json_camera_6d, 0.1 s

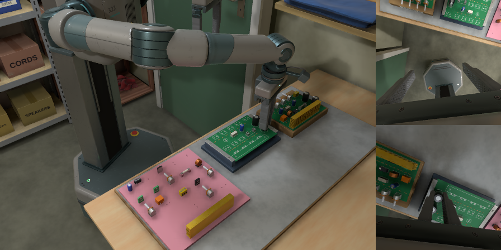R 247 -6 1062, 2 77 64, -57 53 -62, 20. L 64 -281 1108, 2 77 64, -47 57 -67, 128. Base. Camera 753, -2 -77 -64
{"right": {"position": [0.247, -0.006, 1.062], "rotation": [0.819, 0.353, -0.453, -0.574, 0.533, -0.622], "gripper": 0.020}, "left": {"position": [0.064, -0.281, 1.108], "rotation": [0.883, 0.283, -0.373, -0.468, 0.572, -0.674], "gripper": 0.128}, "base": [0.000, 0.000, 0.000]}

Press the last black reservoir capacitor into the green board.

{"right": {"position": [0.247, -0.002, 1.065], "rotation": [0.819, 0.351, -0.454, -0.574, 0.529, -0.625], "gripper": 0.000}, "left": {"position": [0.064, -0.281, 1.108], "rotation": [0.883, 0.283, -0.374, -0.468, 0.572, -0.673], "gripper": 0.128}, "base": [0.000, 0.000, 0.000]}
